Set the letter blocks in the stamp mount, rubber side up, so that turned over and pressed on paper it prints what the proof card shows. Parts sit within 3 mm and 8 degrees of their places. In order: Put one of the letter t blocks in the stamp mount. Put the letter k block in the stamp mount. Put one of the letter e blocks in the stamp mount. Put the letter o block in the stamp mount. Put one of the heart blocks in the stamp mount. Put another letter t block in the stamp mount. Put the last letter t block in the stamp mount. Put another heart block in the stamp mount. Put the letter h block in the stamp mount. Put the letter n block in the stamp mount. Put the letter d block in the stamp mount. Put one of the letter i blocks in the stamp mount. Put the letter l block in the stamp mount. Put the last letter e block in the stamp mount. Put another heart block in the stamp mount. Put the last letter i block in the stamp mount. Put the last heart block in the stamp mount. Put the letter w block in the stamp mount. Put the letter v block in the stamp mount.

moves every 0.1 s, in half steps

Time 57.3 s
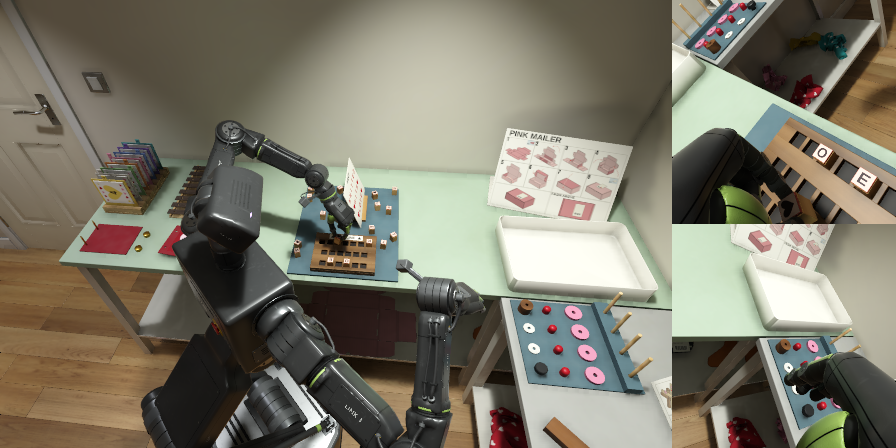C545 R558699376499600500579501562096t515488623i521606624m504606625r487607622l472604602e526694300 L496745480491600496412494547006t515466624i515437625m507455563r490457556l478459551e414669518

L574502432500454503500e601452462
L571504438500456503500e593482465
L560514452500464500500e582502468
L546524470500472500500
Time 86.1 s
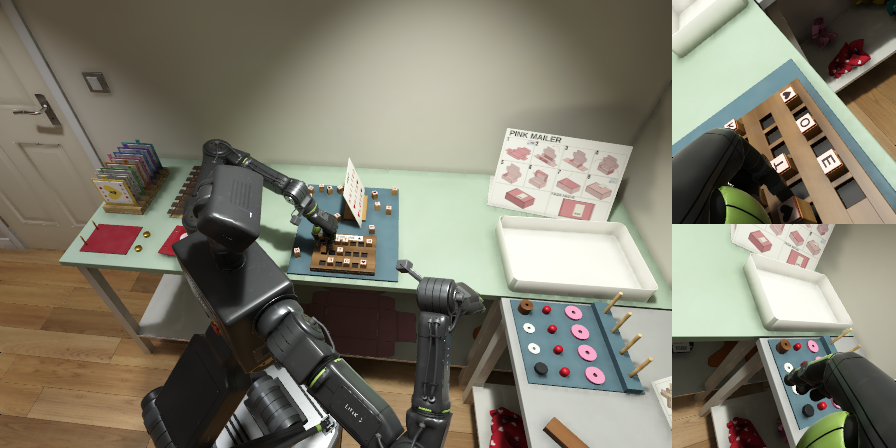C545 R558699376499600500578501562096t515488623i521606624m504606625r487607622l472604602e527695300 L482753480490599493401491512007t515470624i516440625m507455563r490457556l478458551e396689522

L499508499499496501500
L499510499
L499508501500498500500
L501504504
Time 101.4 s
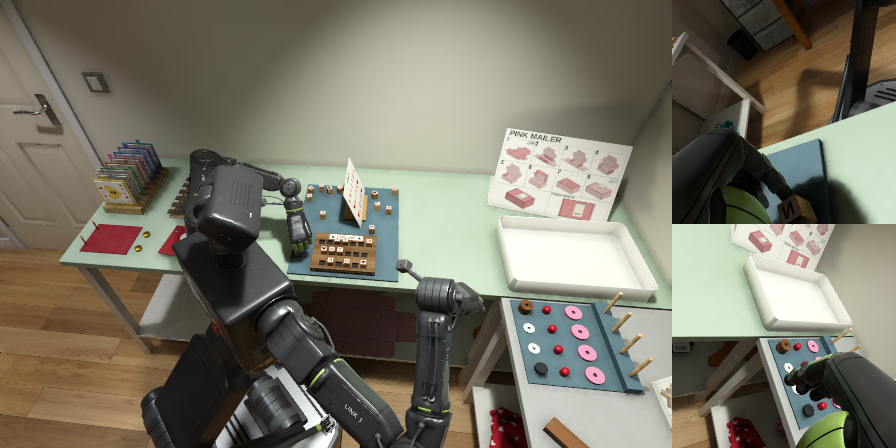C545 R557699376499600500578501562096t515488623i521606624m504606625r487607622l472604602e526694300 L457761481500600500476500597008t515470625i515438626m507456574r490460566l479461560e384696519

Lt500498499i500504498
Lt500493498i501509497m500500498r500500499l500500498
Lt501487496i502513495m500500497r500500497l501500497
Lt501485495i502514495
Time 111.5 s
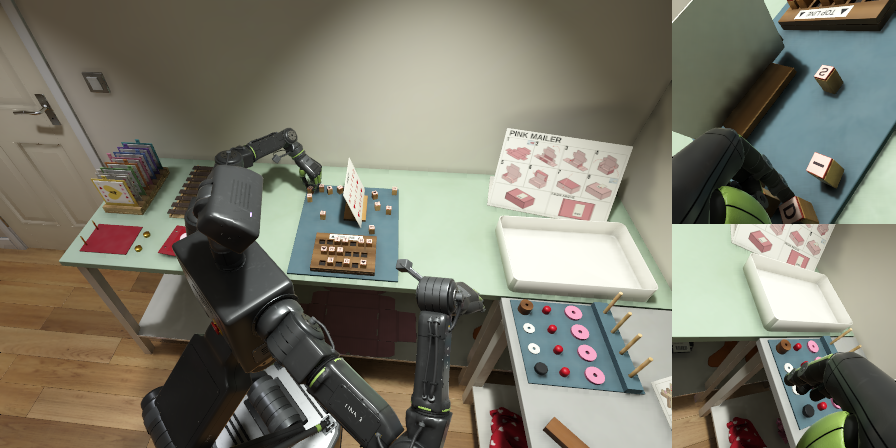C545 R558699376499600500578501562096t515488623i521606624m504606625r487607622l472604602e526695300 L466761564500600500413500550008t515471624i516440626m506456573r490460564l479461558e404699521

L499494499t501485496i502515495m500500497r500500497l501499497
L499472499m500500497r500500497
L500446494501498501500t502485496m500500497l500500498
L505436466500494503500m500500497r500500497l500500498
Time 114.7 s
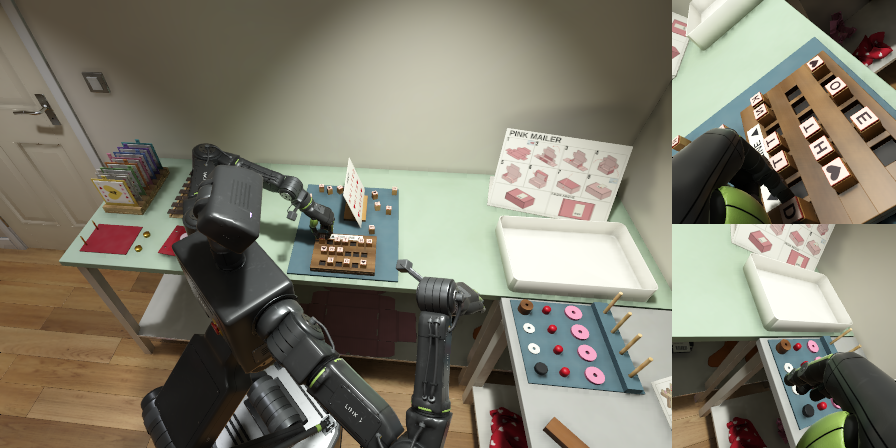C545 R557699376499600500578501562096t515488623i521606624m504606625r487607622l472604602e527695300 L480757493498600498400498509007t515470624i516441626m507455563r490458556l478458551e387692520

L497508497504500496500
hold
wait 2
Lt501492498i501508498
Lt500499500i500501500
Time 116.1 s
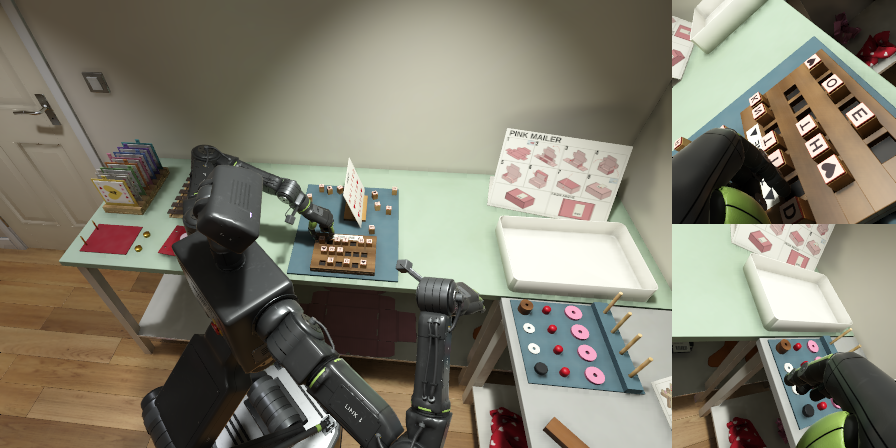C545 R558699376499600500578501562096t515488623i521606624m504606625r487607622l472604602e527695300 L480757492500600499400500509016t515475624i515432625m507457570r490460563l479460556e386692520

L497452520499494499500m500500502r500500502
L492458560494484500500m500500502r500500502
L490472593490474502500m500500502l500500501
L492486615489468500500m499500502l500500501
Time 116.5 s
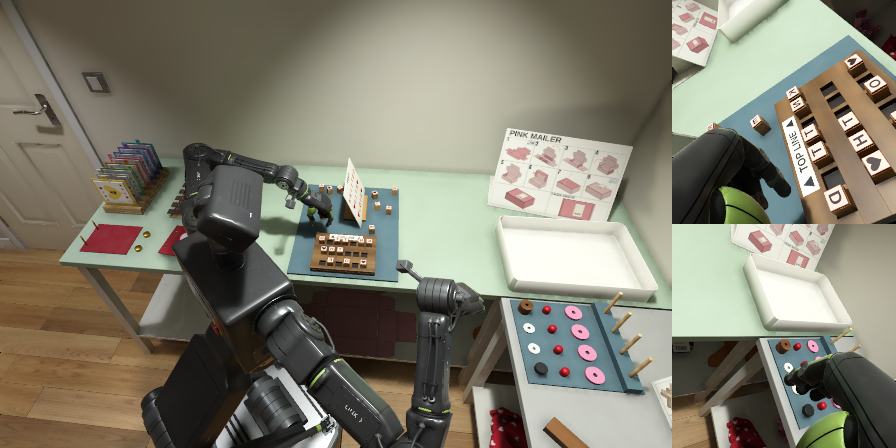C545 R557699376499600500578501562096t515488623i521606624m504606625r487607622l472604602e527695300 L479749504500600495400500498015t515474624i515432625m507456572r490460566l479461559e381690519

L499496622489466497500
L509502620489466497500e507498504
L517502620489466497500m500500501e524498510
L527502618490464496500e540498511
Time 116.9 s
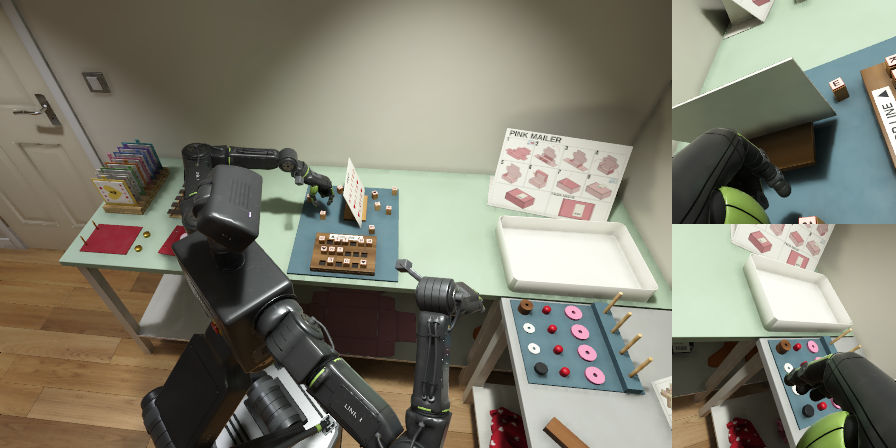C545 R557699376499600500578501562096t515488623i521606624m504606625r487607622l472604602e527695300 L481749530504599486404500472015t515474624i515432625m506457574r490460566l479461559e382690519

L533504613490466496500
L540502606491466494500
L542504594491470494500
L539508577493474496500
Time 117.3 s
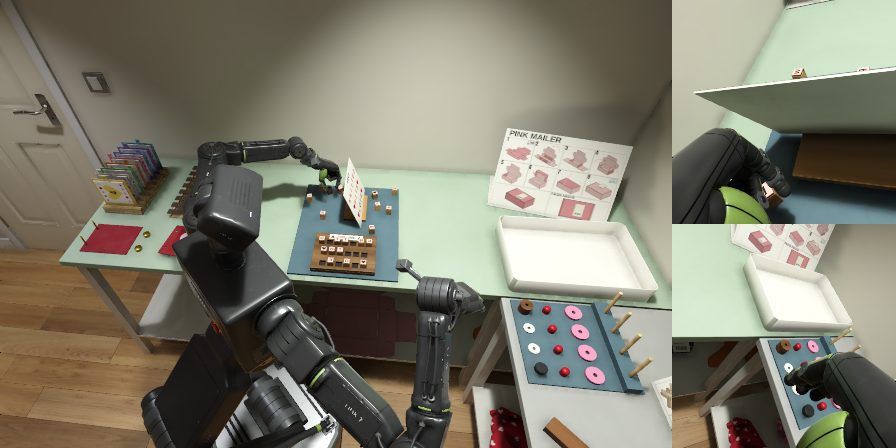C545 R558699376499600500578501562096t515488623i521606624m504606625r487607622l472604602e527695300 L489750553511597480414500450015t515474624i515432625m506457574r490460566l479461559e394691521

L533512558497480497500
L526516539500486497500
L514514522500492497500
L506506508
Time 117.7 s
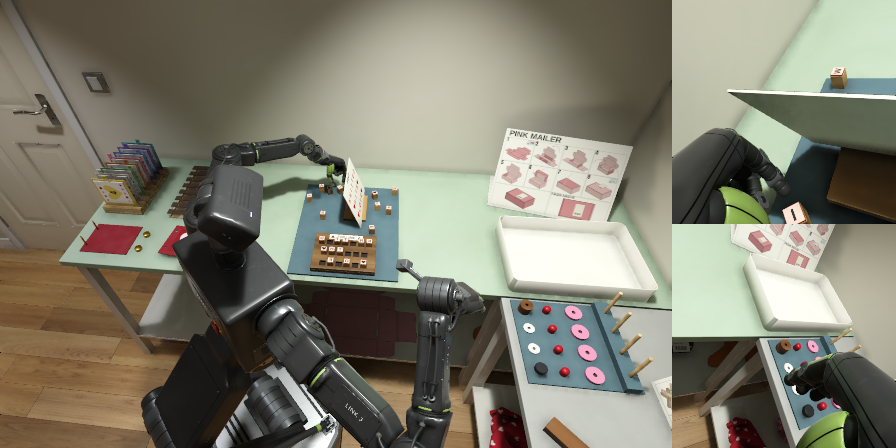C545 R558699376499600500579501562096t515488623i521606624m504606625r487607622l472604602e527695300 L495753563515597479420500440015t515474624i515432625m506457574r490460566l479461559e403694522

hold
L499498499500500500500
hold
hold
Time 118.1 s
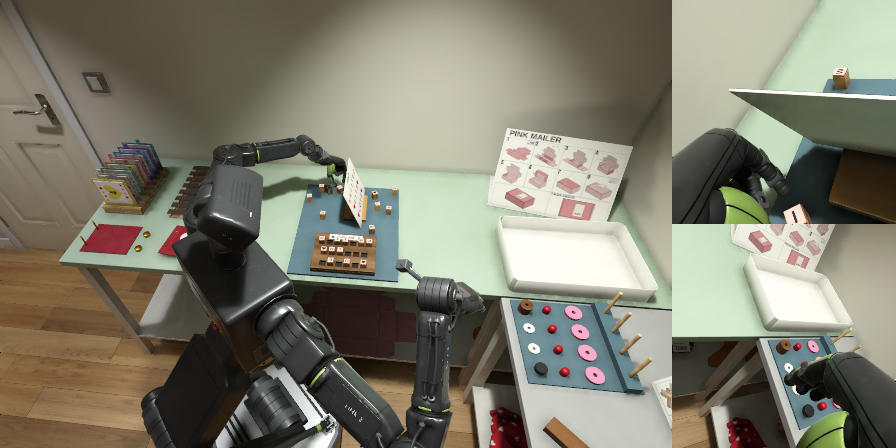C545 R557699376499600500578501562096t515488623i521606624m504606625r487607622l472604602e527695300 L495753563516596479420500440015t515474624i515432625m506457574r490460566l479461559e404695522

L499504504
L499512510
L499520507
L499526501
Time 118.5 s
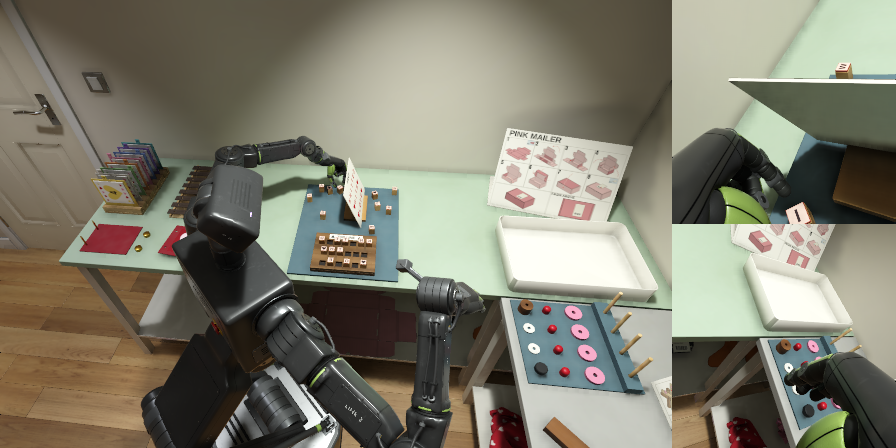C545 R558699376499600500578501562096t515488623i521606624m504606625r487607622l472604602e527695300 L495756565516597479420500440015t515474624i515432625m506457574r490460566l479461559e405696522

L499526499e504504499
L499518499
L500508500
hold
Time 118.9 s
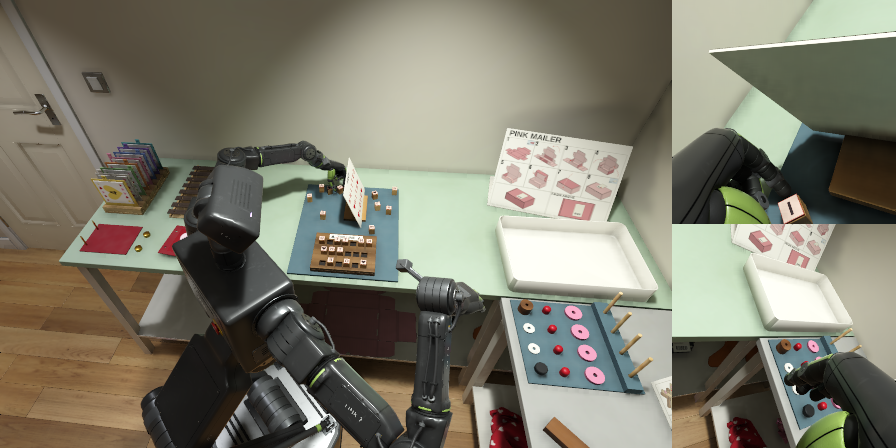C545 R557699376499600500578501562096t515488623i521606624m504606625r487607622l472604602e526695300 L495761565516597479420500440015t515474624i515432625m506457574r490460566l479461559e406697521

hold
hold
Lt500495500i500505500
hold
Lt500495500i500505500
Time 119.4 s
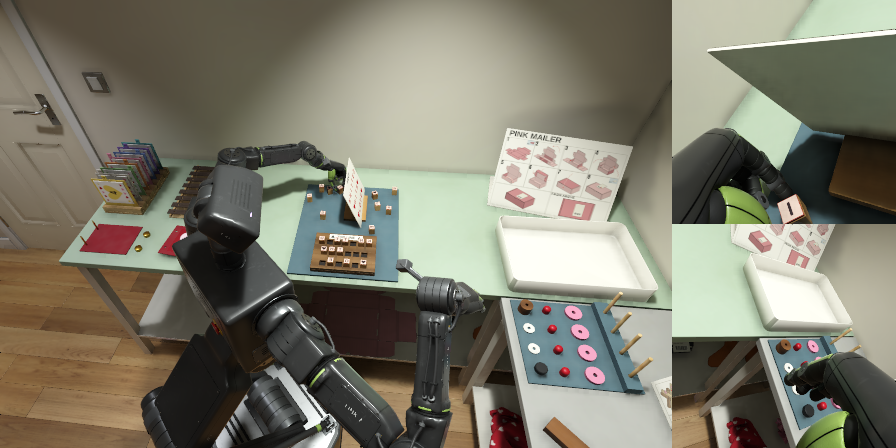C545 R558699376499600500578501562096t515488623i521606624m504606625r487607622l472604602e526695300 L496761565516597479420500440009t515470624i515436625m506457574r490460566l479461559e406697521

Lt500496500i500505500
Lt500496500i501505500
Lt500497499i500504499
Lt501491497i502509497m500500498r500500497l500499498
Lt501486495i502513495m500500497l501500497
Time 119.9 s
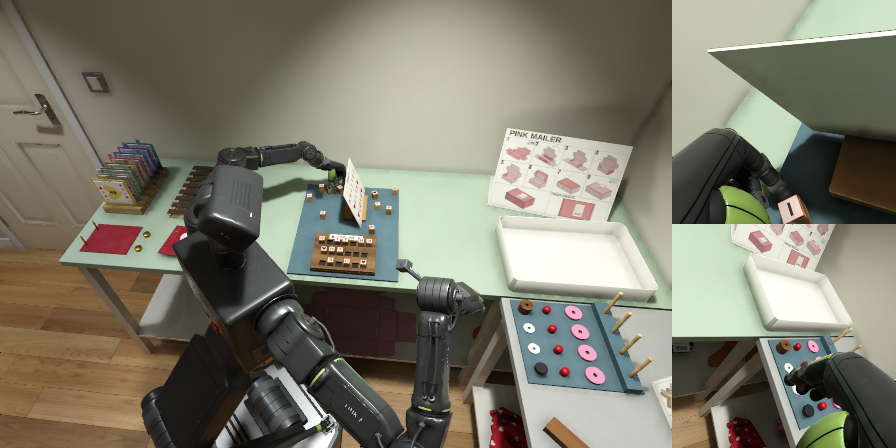C545 R558699376499600500578501562096t515488623i521606624m504606625r487607622l472604602e526695300 L496761565516597479420500440006t515469624i516438625m506456573r490460565l479461558e406697521

L497484500m500500497r500500497l501500497
L497460500t501485496i502514496m500500497r500500497l501499498
L490442485500496500500t501486496m500500497r500500497l501500498
L477438458499490501500m500500497r500500497l500500498
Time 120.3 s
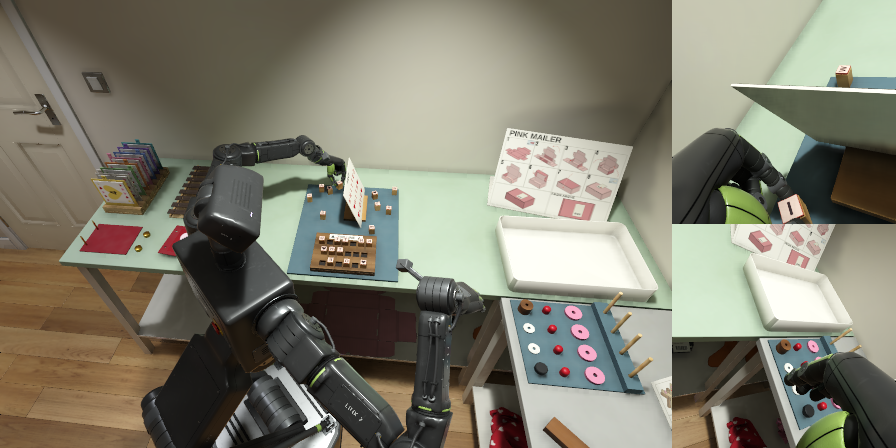C545 R558699376499600500578501562096t515488623i521606624m504606625r487607622l472604602e526695300 L495754564516597479421500439006t515468624i516438626m506456570r490460562l479460555e403694522

L465450430500482503500
L458470403500474503500i502514495m500500497r500500497l500500498
L459486387497472503500
L467492382497470503500
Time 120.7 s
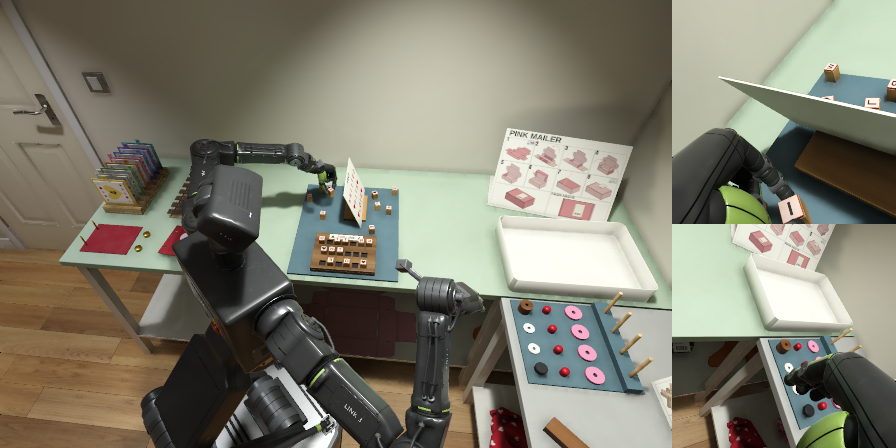C545 R557699376499600500578501562096t515488623i521606624m504606625r487607622l472604602e526695300 L486747541518597482435498424006t515468624i516438625m506456566r490460559l479460553e387688520

L478492379499468504500t502486496m500500497r500499498l500499498
L491492377499468504500e514490503
L505494377497468506500
L517494377497468506500m500499498r499499499l500499499
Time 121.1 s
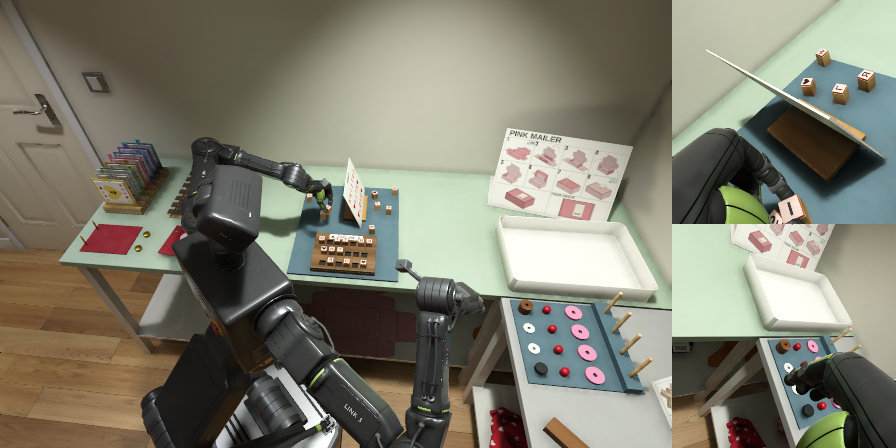C545 R557699376499600500579501562096t515488623i521606624m504606625r487607622l472604602e527695300 L485745515519597486455496411006t515468624i516438625m506456564r491459557l479459551e389686521

L528496379497468506500
L541498383499468507500e643488502
L549500389497470509500r500498499l500499500e658488486
L554504399496472507500e652498470
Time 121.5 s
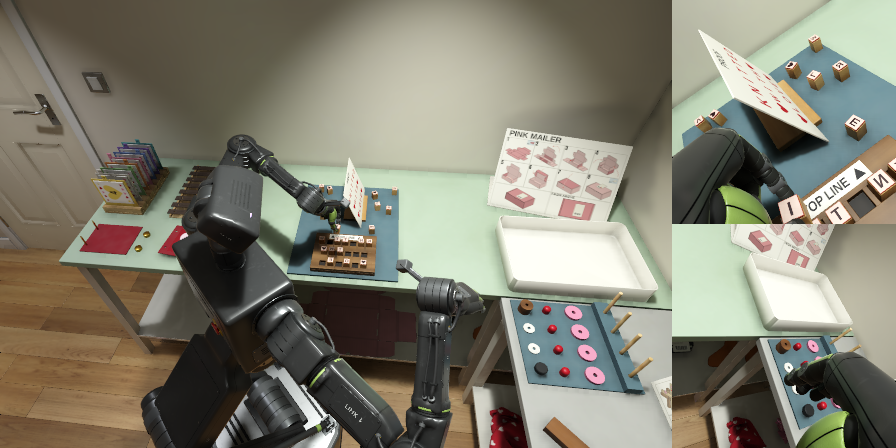C545 R558699376499600500579501562096t515488623i521606624m504606625r487607622l472604602e526695300 L492745493518598490474494403006t515468624i516438625m506455562r490458556l478458551e418684520

L551512413496476504500e630506461
L544522431497482503500
L528530457497488503500
L510536484
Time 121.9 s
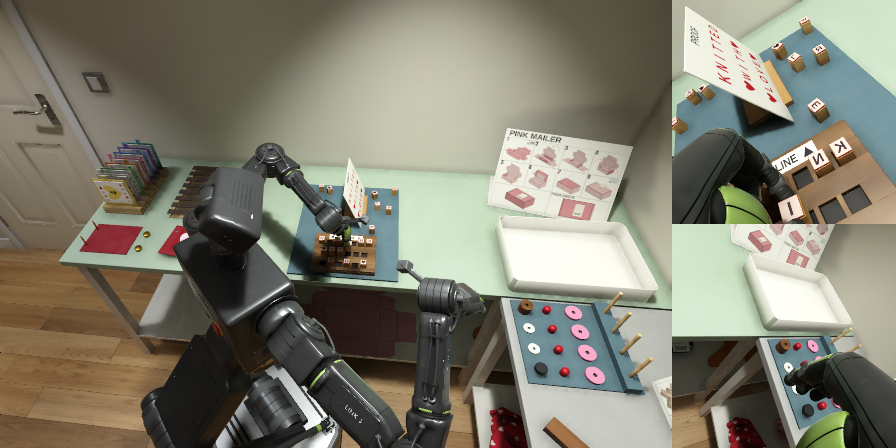C545 R558699375499600500578501562096t515488623i521606624m504606625r487607622l472604602e526694299 L502750478516598490489492401006t515468624i516438625m506455562r490457556l478458551e440687512

L499528499
L496512501
hold
hold
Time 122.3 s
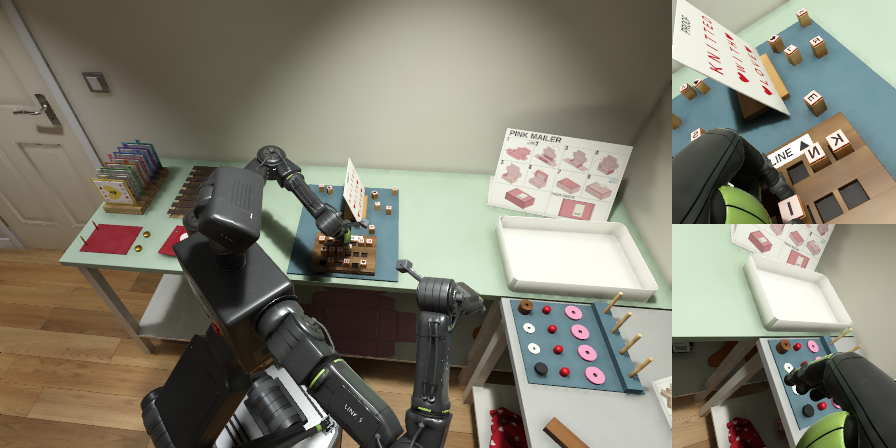C545 R558699376499600500578501562096t515488623i521606624m504606625r487607622l472604602e526694299 L502753478516598490489491401006t515468624i516438625m506455562r490457556l478458551e441690512

hold
L497502500501498499500
L496508499501496499500
L496508499
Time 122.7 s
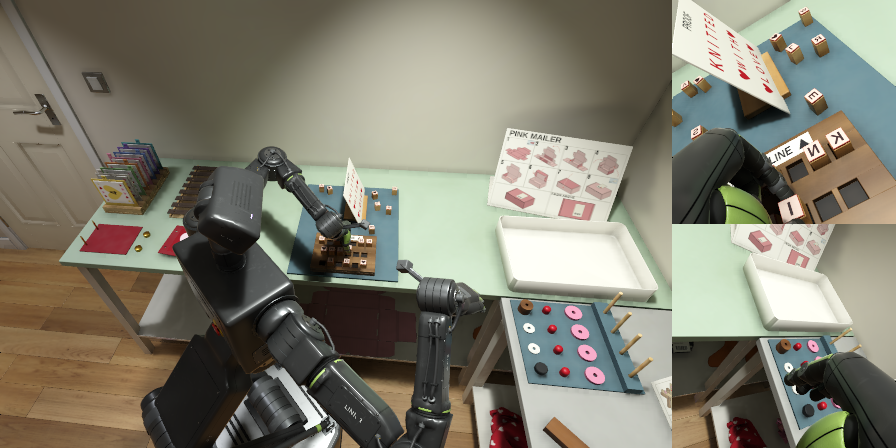C545 R558699376499600500578501562096t515488623i521606624m504606625r487607622l472604602e526694299 L502755477517598490491492401006t515468624i516438625m506455562r490457556l478458551e442691512

L497506500
L499504501
L500504503
L500504503504500496500
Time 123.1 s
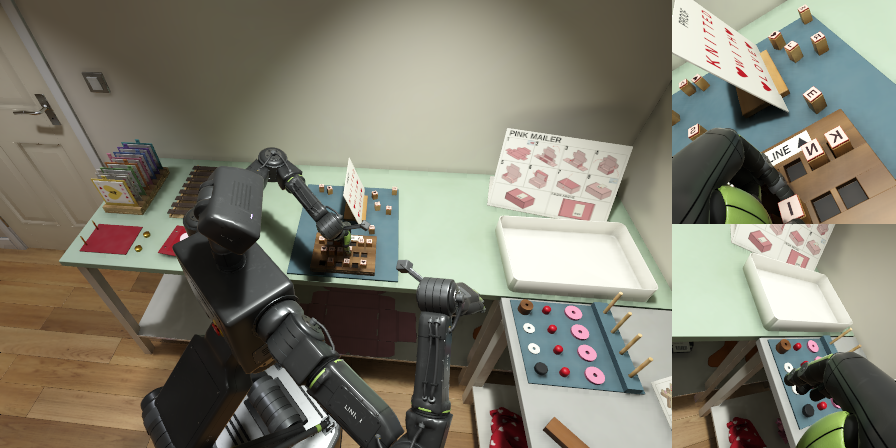C545 R558699376499600500578501562096t515488623i521606624m504606625r487607622l472604602e526694299 L502756478517598491491492401006t515468624i516439625m506455562r490457556l478458551e442692512

L494504497510500487500
L491506494513500484500
L493508496508500489500
L494510497504500493500
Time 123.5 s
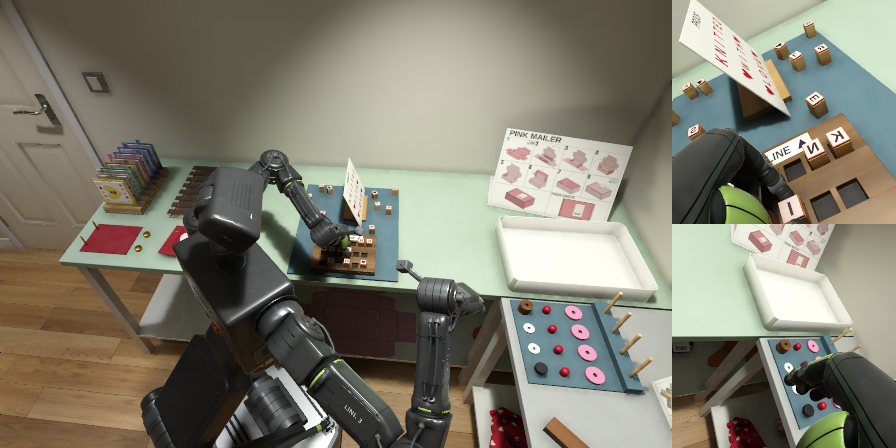C545 R558699376499600500578501562096t515488623i521606624m504606625r487607622l472604602e526694299 L502758477526597498491500400006t515468624i516439625m506455562r490457556l478458551e442694511

hold
hold
Lt503486496i502513496
Lt501493498i500506498
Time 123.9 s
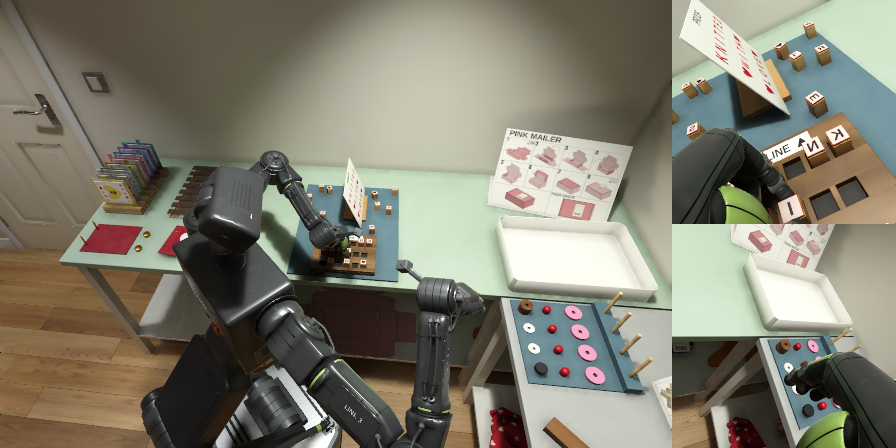C545 R558699376499600500578501562096t515488623i521606624m504606625r487607622l472604602e526694299 L502758477527596498491501400006t516468624i516438625m506455562r490457556l478458551e442694511

Lt500501500i500499500
Lt500503500i500498500
Lt500504500i500496500
Lt500505500i500495500m500501503r500502502l500501502
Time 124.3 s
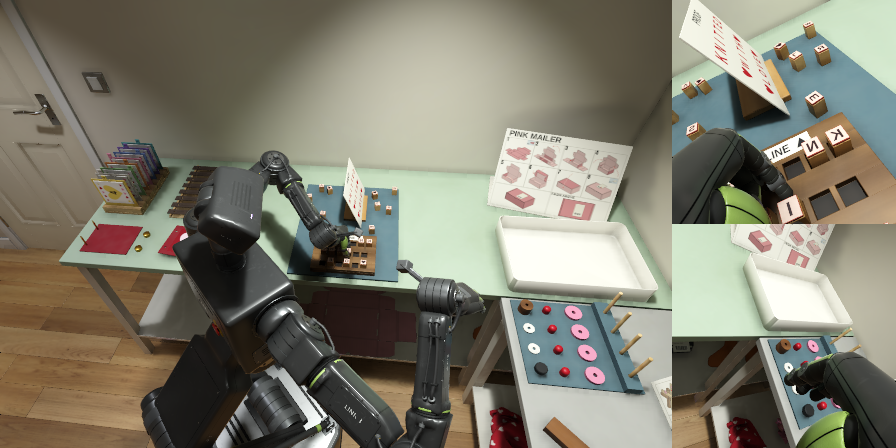C545 R558699376499600500578501562096t515488623i521606624m504606625r487607622l472604602e526694299 L502758477527596498490501400010t515471624i516436626m506455562r490457556l478458551e442694511

Lm500501504r500501504l500501503
Lt500502500i500498500m500500506r500503505l501502506
Lm500500506r500501506l501501503
L497484500m500500503l501502504e501486499
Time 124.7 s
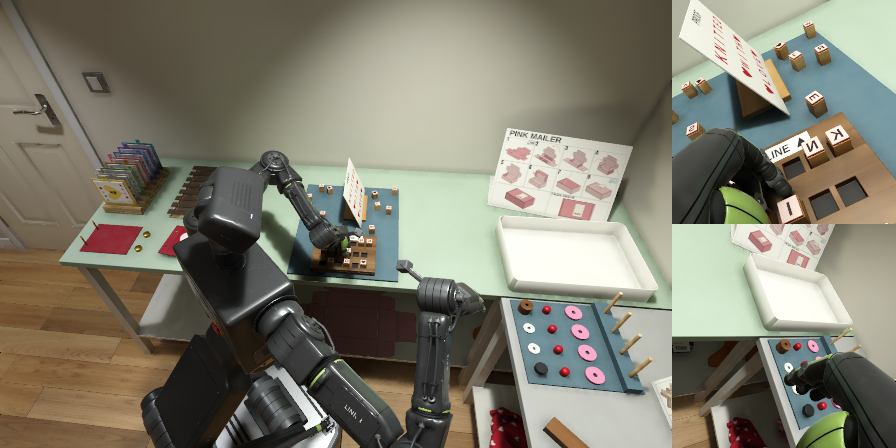C545 R558699376499600500578501562096t515488623i521606624m504606625r487607622l472604602e526694299 L502758477526596498490501400015t515474624i516432626m506456568r490460561l478460556e442694511

L499462501m500500502r500500504l501501503e501470501
L516448515500498503500m500500502
L542450538500494506500r500500502l500500502
L563456561500490508500m500500502
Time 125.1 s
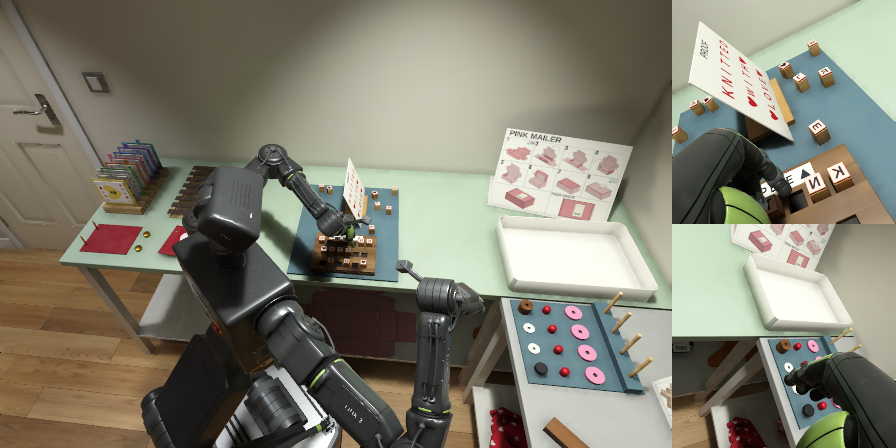C545 R558699376499600500578501562096t515488623i521606624m504606625r487607622l472604602e526694300 L508748483524597499494500400015t515474624i516432626m506456571r490460565l479461559e443688511

L572468578500490511500m500500502r500500501
L572478589502488513500m500500502e524482484
L568486597500488514500m500500502e531488480
L559496602499488513500e532496478
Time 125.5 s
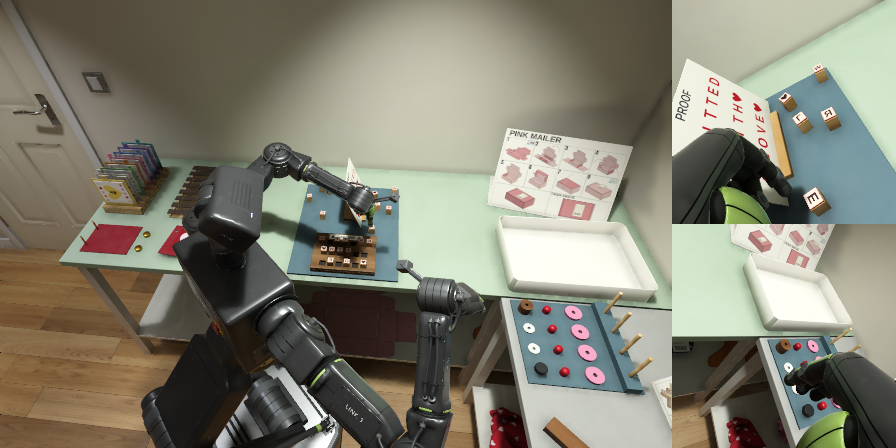C545 R558699376499600500579501562096t515488623i521606624m504606625r487607622l472604602e526694300 L524744503513599500502500400015t515474624i516432626m507456574r490460566l479461559e448684508

L550508607500488511500
L538518607500488511500
L531520603500490511500
L520522592500492508500
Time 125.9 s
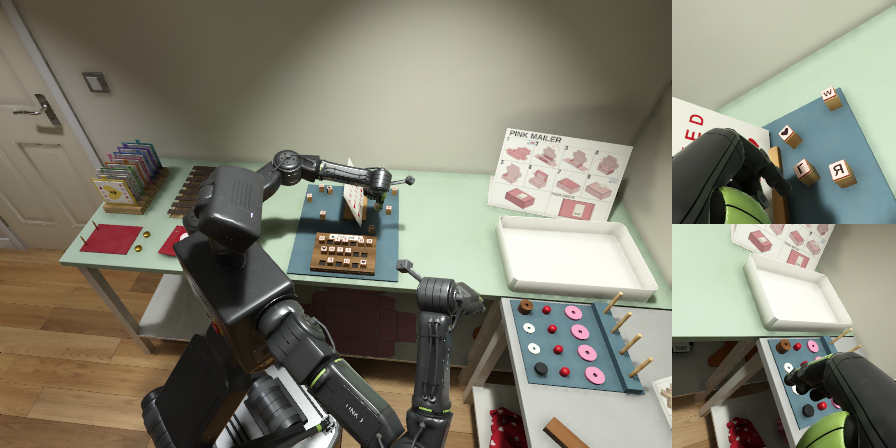C545 R558699376499600500578501562096t515488623i521606624m504606625r487607622l472604602e526694300 L532748525504600500511499401015t515474624i516432626m507456574r490460566l479461559e455688502

L512522576502492507500
L507522559501494504500
L502522541501496501500
L497516523501498501500
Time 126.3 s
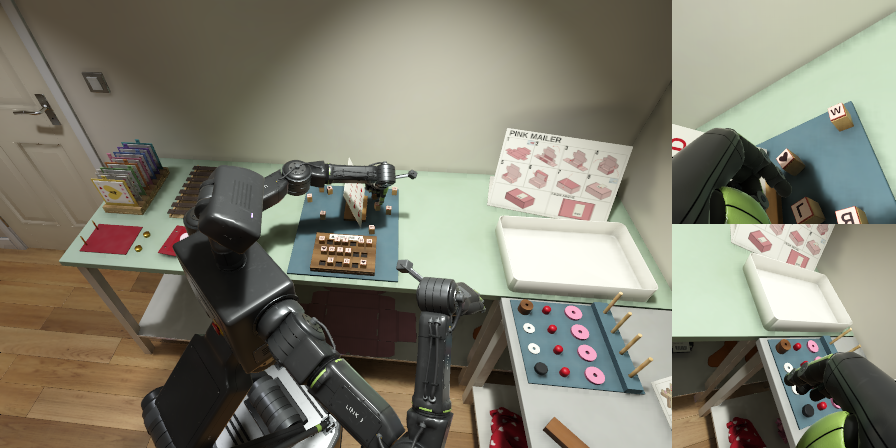C545 R558699376499600500578501562096t515488623i521606624m504606625r487607622l472604602e526694300 L533753537500600499515499401015t515474624i516432626m507456574r490460566l479461559e462693496

L497508509
hold
hold
hold
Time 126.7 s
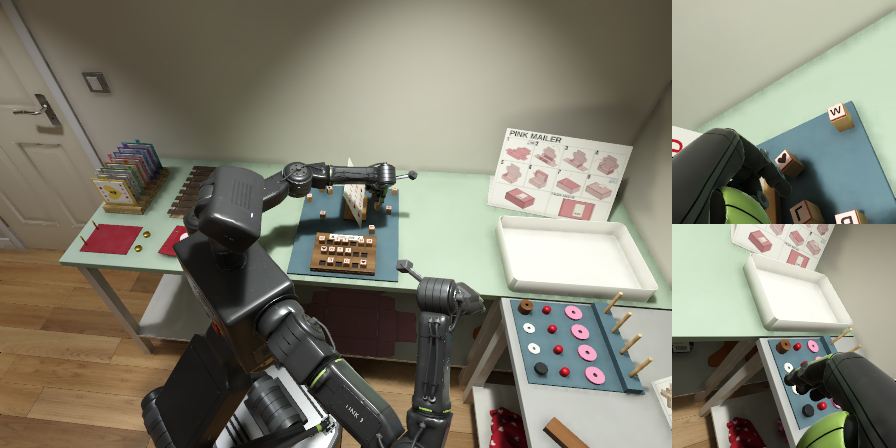C545 R558699376499600500578501562096t515488623i521606624m504606625r487607622l472604602e526694300 L534754537500600500515500401015t515474624i516432626m507456574r490460566l479461559e462694495

L493504504
L490512507
L492522506
L494526500
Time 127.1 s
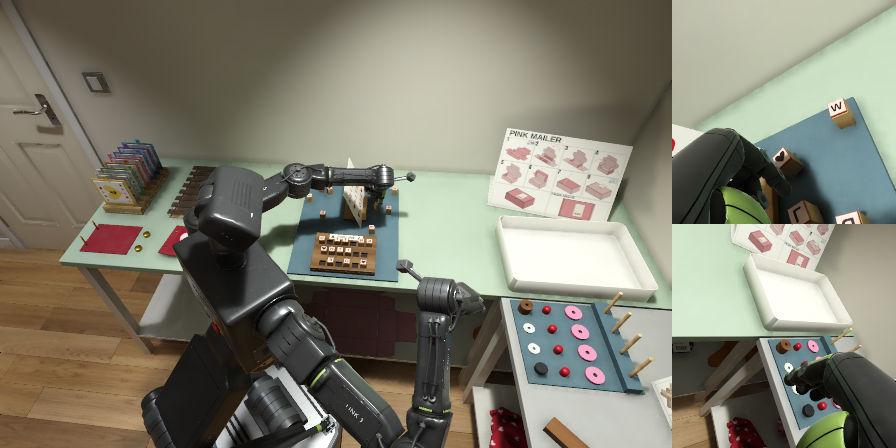C545 R558699376499600500578501562096t515488623i521606624m504606625r487607622l472604602e526694300 L532757538500600500515500401015t515474624i516432626m507456574r490460566l479461559e462695496

L496526499
L499518499
L499510499
hold
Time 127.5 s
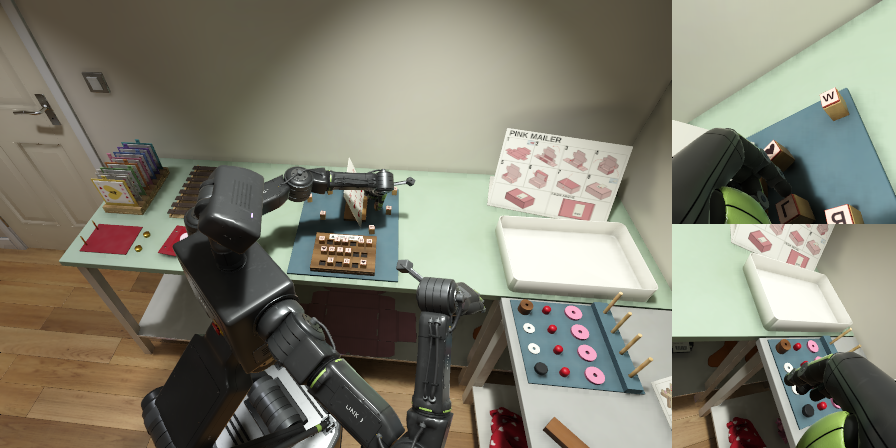C545 R558699376499600500578501562096t515488623i521606624m504606625r487607622l472604602e526694300 L533761538500600500515500401015t515474624i516432626m507456574r490460566l479461559e462698495

L496498501
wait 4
L496496501
hold
hold
hold
Lt500495500i500505500
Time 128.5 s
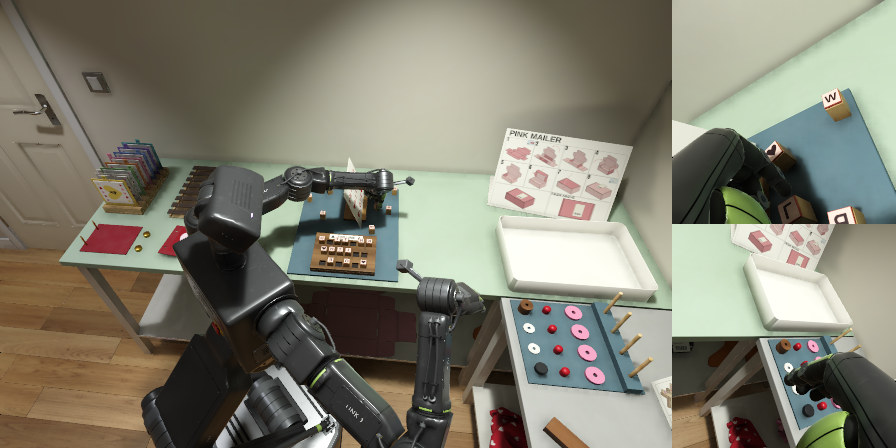C545 R558699376499600500578501562096t515488623i521606624m504606625r487607622l472604602e526694300 L532761538500600500515500401015t515474624i516432626m507456574r490460566l479461559e462698495

hold
Li500505500
Lt500496500i500506500
Lt500496500i500506500
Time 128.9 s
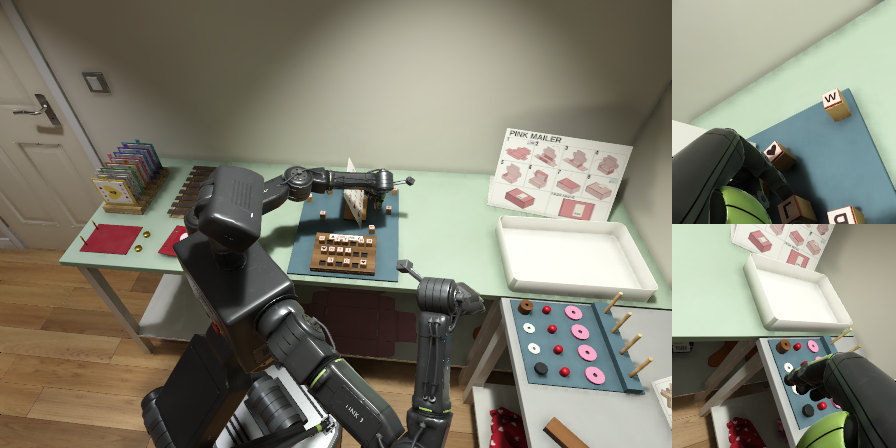C545 R558699376499600500578501562096t515488623i521606624m504606625r487607622l472604602e526694300 L532761538500600500515500401008t515470624i516437626m507456574r490460566l479461559e462698495

Lt500498499i500503499
Lt500493498i501508497m500500498r500500498l500500499
Lt501487496i502513495m500500497r500500497l501500497
L497484500t501486495i502513495
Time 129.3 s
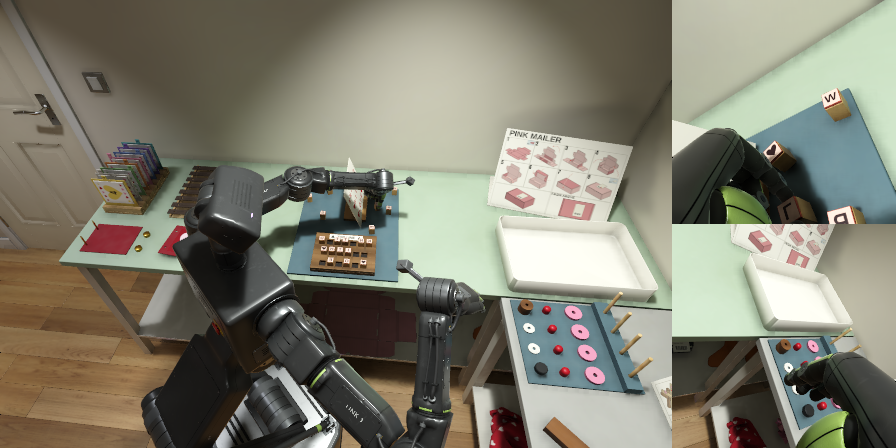C545 R558699376499600500578501562096t515488623i521606624m504606625r487607622l472604602e526694300 L532761538500600500515500401007t515470624i515439625m507456573r490460565l478461559e462698495

L497458500t501485496i502513496m500500497r500500497l501499497
L494442492501512499500m500500497r500500497l501500498e478458529
L488444478501530499500m500500497l500500498e453450552
L483456466501548499500i503514495m500500497r500500497l500500498e436458557
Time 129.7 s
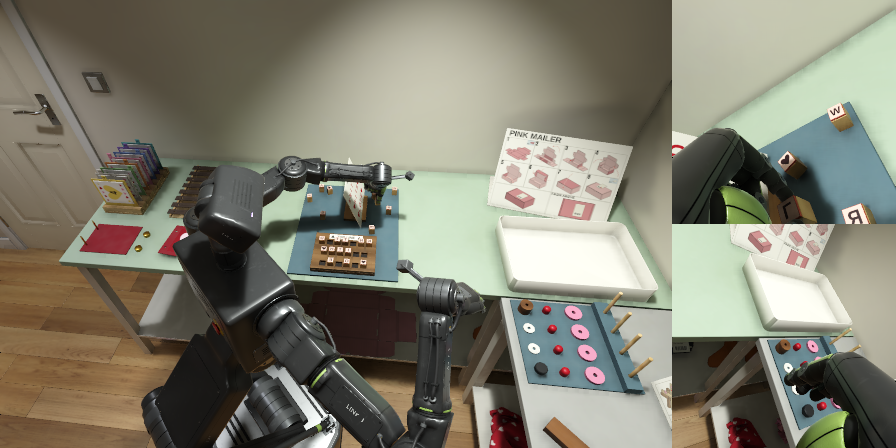C545 R558699376499600500579501562096t515488623i521606624m504606625r487607622l472604602e527695300 L532751536501600501504501400006t515468624i515439625m507456569r490460561l479461555e456690501

L481472454501562499500e426470556
L479482444501570499500m500500497r500499497l500499498e427480549
L479490441500574500500e426486542
L479494444500574500500t502486496m500500497l500499498e434490533
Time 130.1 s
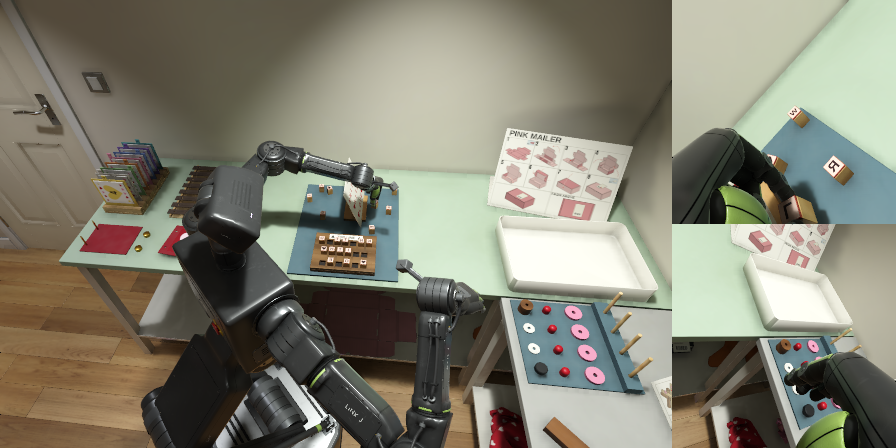C545 R558699376499600500578501562096t515488623i521606624m504606625r487607622l472604602e526695300 L528747525502600502455502411006t515469624i517439625m507456566r490459558l479460553e440685512

L481494445499574499500m500500497r499499498
L479494444499574501500
L479494444499574501500
L481494445499574501500i501513496m500499499r500498499l500499499
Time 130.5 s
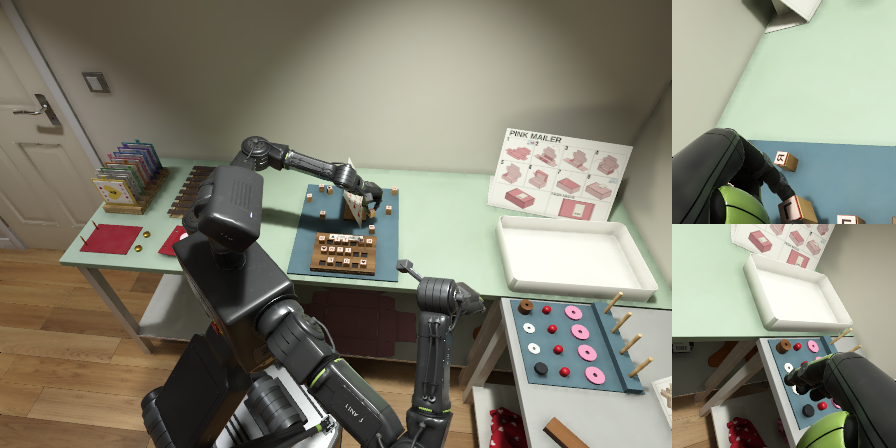C545 R558699376499600500578501562096t515488623i521606624m504606625r487607622l472604602e527695300 L524746513502600501414502448006t515469624i517439625m507456563r490459556l478459551e428684518

L481494445499574501500e469498509
L479494444499574501500e477496506
L479496447499572501500e482502505
L481498445500572503500
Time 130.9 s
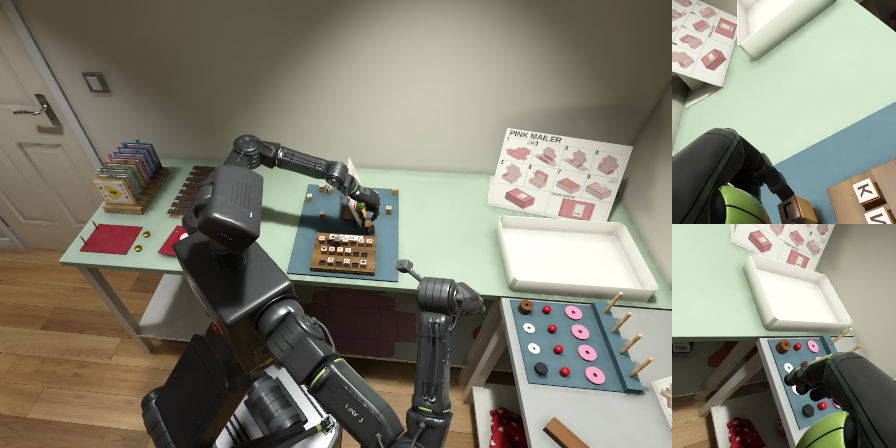C545 R558699376499600500578501562096t515488623i521606624m504606625r487607622l472604602e527695300 L520745500501600500400501501007t515468624i516439626m507455562r490457556l478458551e422684519

L481498445499574504500
L479498444499576504500t503486495i502514495
L481498445500574506500
L479498444500574506500
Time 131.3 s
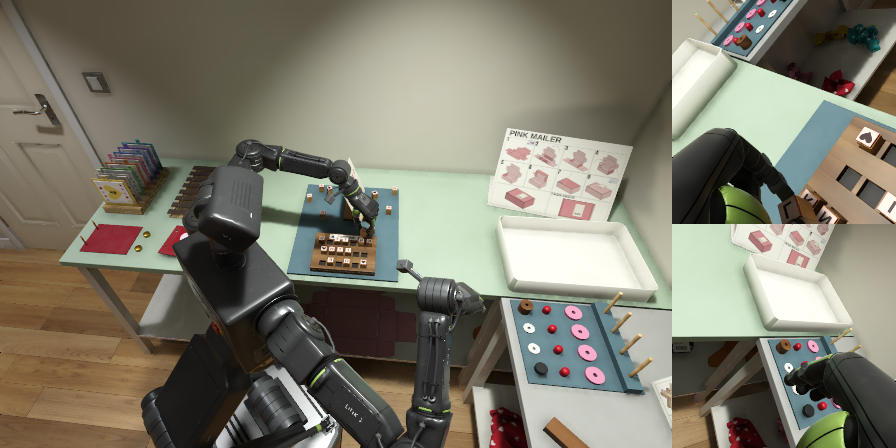C545 R558699376499600500578501562096t515488623i521606624m504606625r487607622l472604602e526694300 L516745488497600501416497554007t516468624i516439625m507455562r490457556l478458551e425689519

L481498445500574506500e541514487
L481500445500574506500e548508482
L481498445500574506500
L481500445502572507500
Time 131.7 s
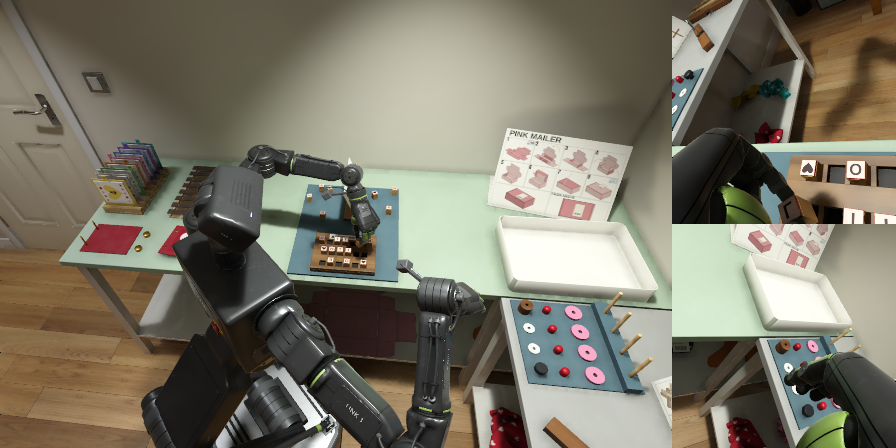C545 R558699376499600500579501562096t515488623i521606624m504606625r487607622l472604602e527695300 L512745476494600503458495590007t516468624i516439625m507455562r490457556l478458551e435692515

L481504445502570507500
L482510452503564506500e555504470
L484518459503552506500e548504471
L488524472501536504500e532508478
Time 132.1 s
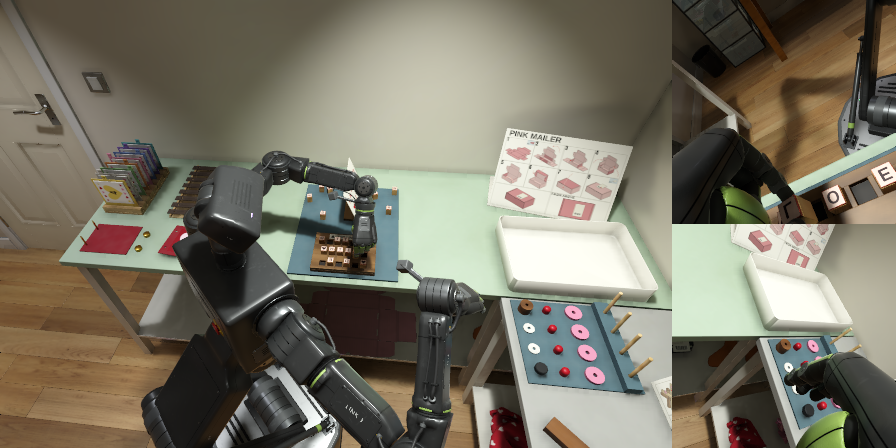C545 R558700376499600500578501562096t515488623i521606624m504606625r487607622l472604602e527695300 L508747465492599508504492600007t516468624i516439625m507455562r490457556l478458551e447693509

L493534487501518501500
L496532499
L499516501
hold
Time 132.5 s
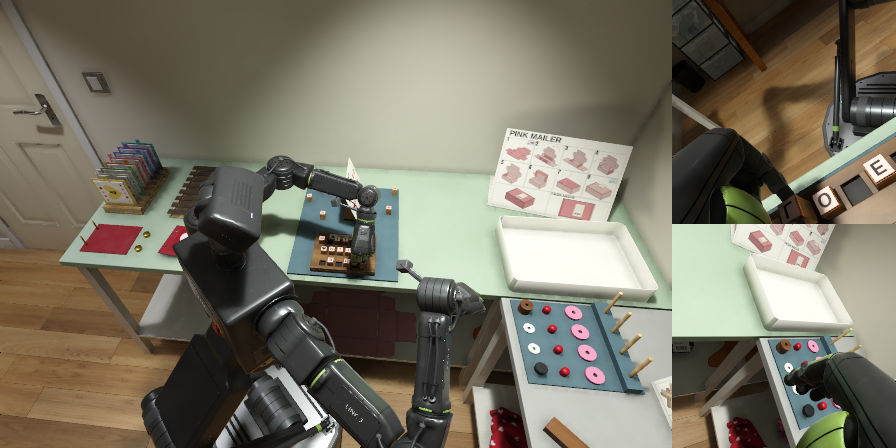C545 R558699376499600500578501562096t515488623i521606624m504606625r487607622l472604602e526694300 L508753464492599510512491599007t516468624i516439625m507455562r490457556l478458551e449696507

hold
hold
L497500500499500499500
L496504501497500497500
L497508503496498496500
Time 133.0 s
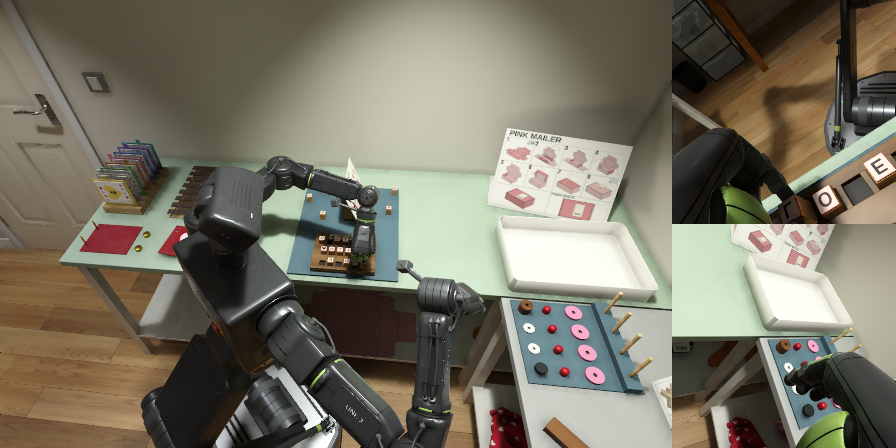C545 R558699376499600500578501562096t515488623i521606624m504606625r487607622l472604602e526694300 L508754464493599509512492599007t516468624i516439625m507455562r490457556l478458551e448697507

L499508501496498496500
L500506497
L500504497496500496500
L497504503490500490500
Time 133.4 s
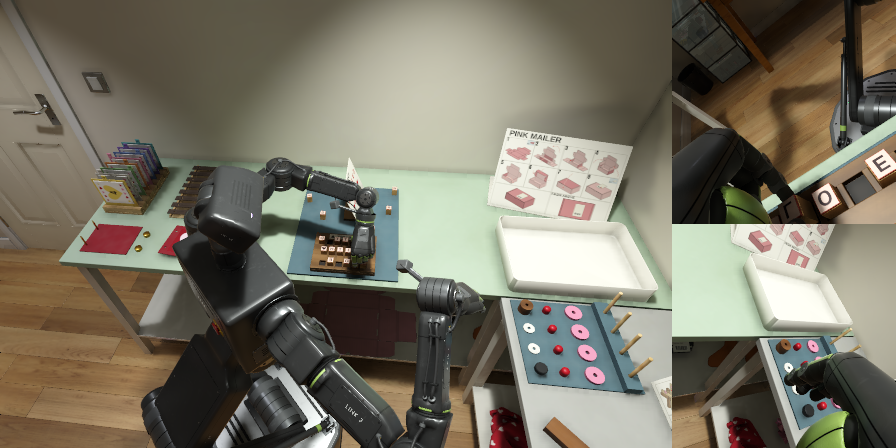C545 R558699376499600500578501562096t515488623i521606624m504606625r487607622l472604602e526694300 L508756463495600506511495599007t516469624i516439625m507455562r490457556l478458551e447698508

L493506507484500487500
L492510506487500490500
L494512503494500494500t500486496
L497508500
